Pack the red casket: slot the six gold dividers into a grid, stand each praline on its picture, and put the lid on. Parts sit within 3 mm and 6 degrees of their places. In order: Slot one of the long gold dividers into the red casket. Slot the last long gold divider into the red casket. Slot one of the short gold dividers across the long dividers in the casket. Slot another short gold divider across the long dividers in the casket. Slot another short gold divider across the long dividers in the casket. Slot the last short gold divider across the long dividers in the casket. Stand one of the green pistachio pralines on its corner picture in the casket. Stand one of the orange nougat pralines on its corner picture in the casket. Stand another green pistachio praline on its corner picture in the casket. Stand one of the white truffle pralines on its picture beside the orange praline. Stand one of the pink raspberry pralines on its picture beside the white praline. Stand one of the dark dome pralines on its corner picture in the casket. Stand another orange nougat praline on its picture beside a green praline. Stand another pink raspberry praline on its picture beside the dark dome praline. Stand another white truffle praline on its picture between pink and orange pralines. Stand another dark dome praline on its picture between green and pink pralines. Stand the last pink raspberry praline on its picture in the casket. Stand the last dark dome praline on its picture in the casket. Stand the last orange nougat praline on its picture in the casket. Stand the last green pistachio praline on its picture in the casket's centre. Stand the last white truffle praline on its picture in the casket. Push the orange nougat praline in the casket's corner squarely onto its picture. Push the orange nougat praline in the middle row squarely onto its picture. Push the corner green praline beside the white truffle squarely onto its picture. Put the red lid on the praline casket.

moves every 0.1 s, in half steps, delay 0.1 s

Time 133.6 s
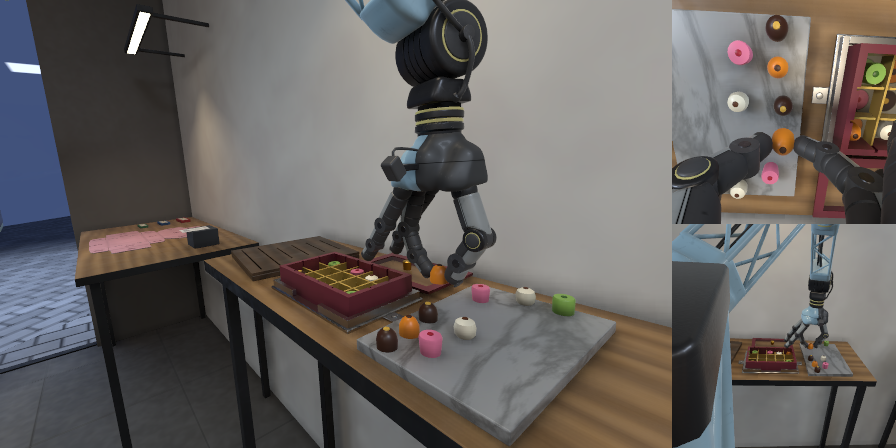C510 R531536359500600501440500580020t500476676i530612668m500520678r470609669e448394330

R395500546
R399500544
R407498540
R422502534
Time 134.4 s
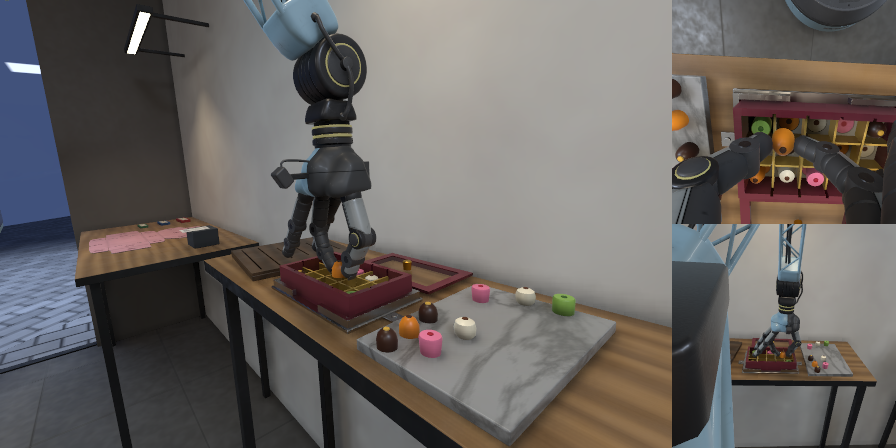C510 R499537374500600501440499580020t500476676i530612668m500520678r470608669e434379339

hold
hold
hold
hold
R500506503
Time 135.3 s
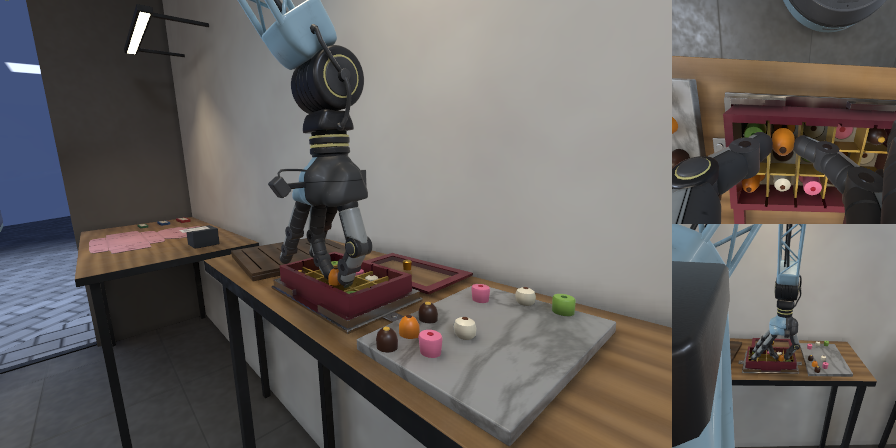C510 R498541374499600501440499580020t500476676i530612668m500520678r470608669e435380340

Rt500503499m500497499r500501499
R500502500t500501500i500501499m500499500r500501500
Rt500499500i500501500m500501500r500500501
Rr500499501
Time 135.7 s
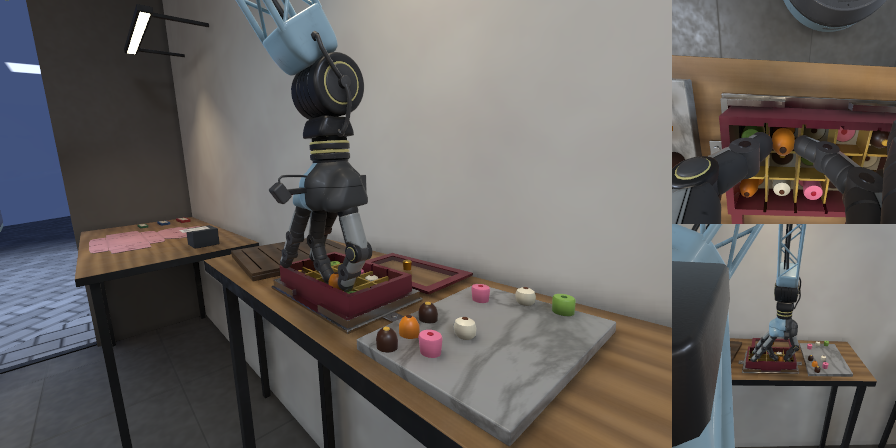C510 R498542374499600501440499580021t500476676i530611668m500520678r470609669e436381340

Rt500499500m500501500r500499500
Rt500499500i500500501r500502498
Rt500497500i500497502m500503500r500504497
Rt500496500i500498501r500504497
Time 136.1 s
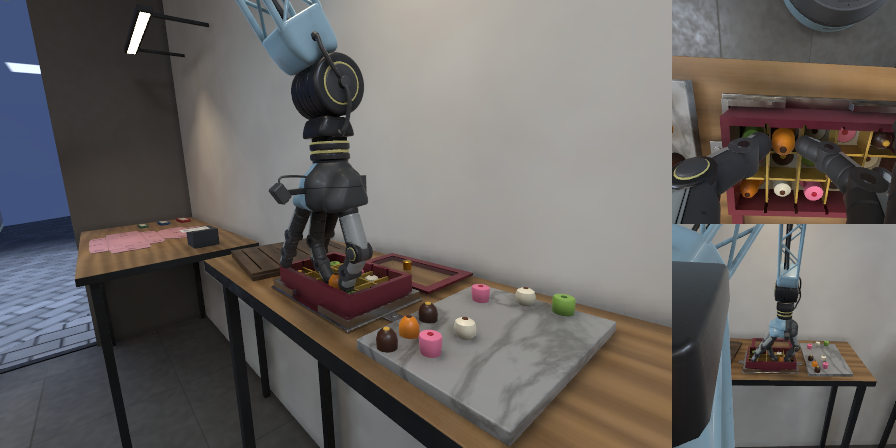C510 R498542374499600501440499580024t500475676i530612667m500522678r470605672e436381340

Rt500498500i500505496m500503500r500507495
Ri500512491m500502500r500513491
hold
Ri500506495r500511492
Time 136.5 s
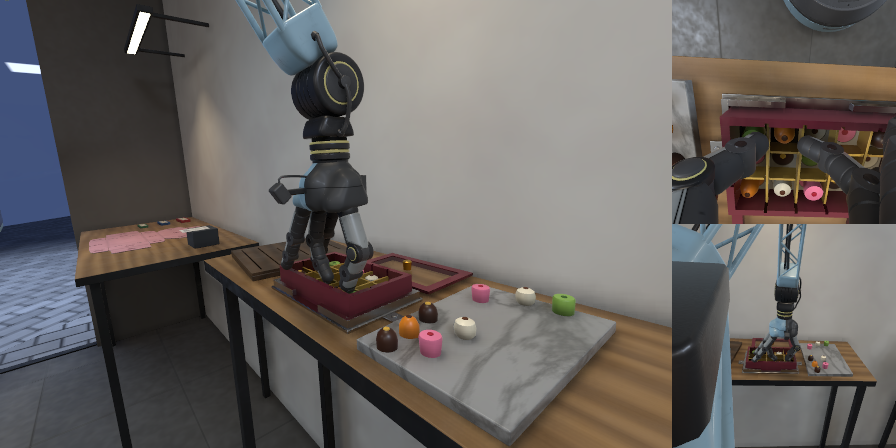C510 R498542374499600501440499580029t500472676i530611668m500525678r470607671e436381340

Ri500505496
Ri500505496r500505496
Rr500505496
Ri500505496r500505495
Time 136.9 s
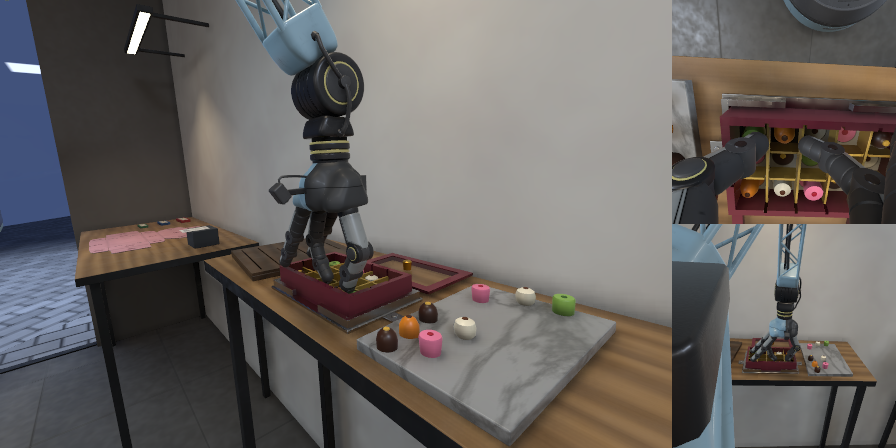C510 R498542374499600501440499580030t500472676i530615665m500525678r470619662e436381340

R502490501t500498500i500505496m500502500r500504496
R504474501i500505496r500505496
R528466496i500505496r500505496
R566472489i500505496r500505496
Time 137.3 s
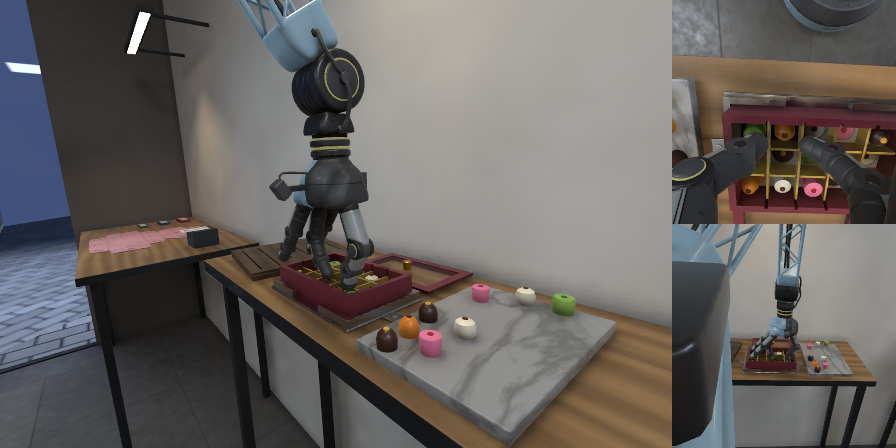C510 R498540374499600501440499580032t500471676i530620661m500526678r470621661e435380340

R602484484r500501499
R619494482
R622498482
R620500483500500500500i500502498
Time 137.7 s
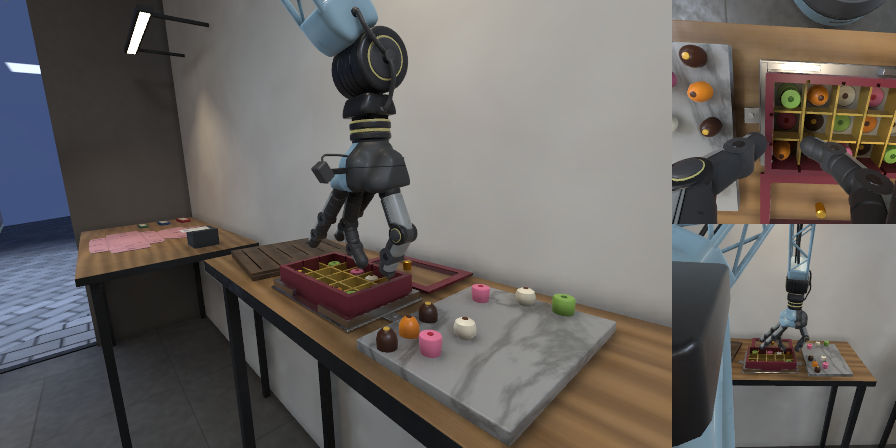C510 R516536372499600501440499580034t500470676i530623658m500527678r470624657e441386337

R618500484
R612500484501500498500
R595504487501500498500
R576512489501500498500i500503497
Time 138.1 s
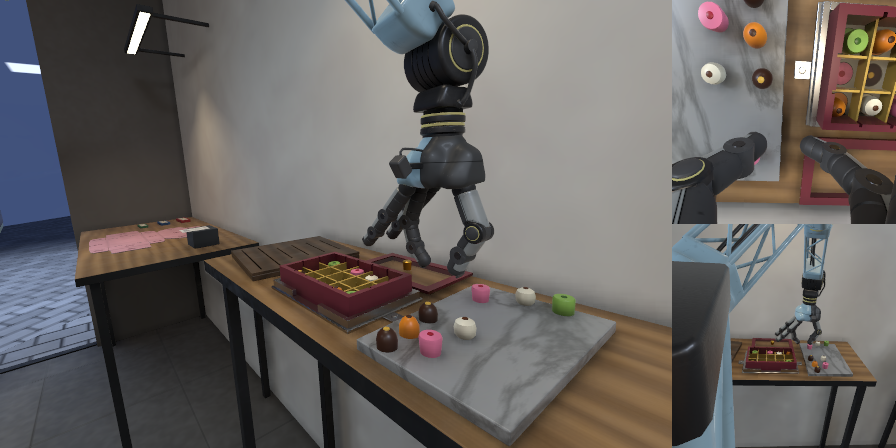C510 R540536368498600501440498580034t500470676i530623659m500527678r470624657e453399335

R553518493
R531520496
R514516498
hold
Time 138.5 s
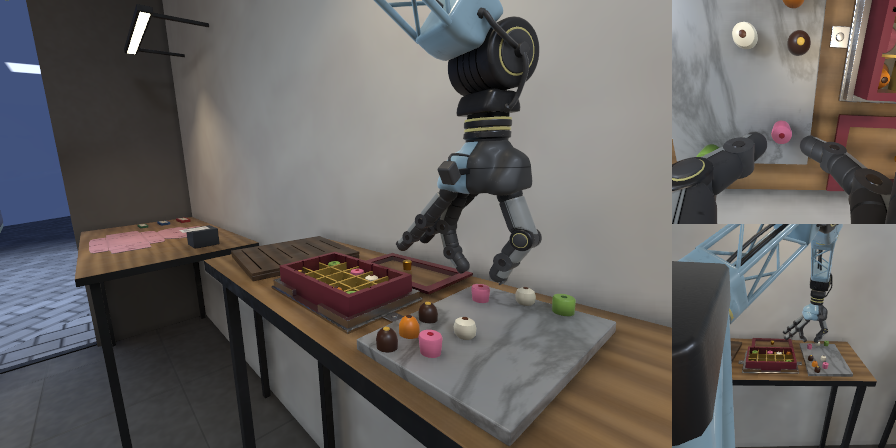C510 R552539366498600502440497580034t500470676i530622659m500527678r470624657e459409335

hold
hold
hold
R499506502
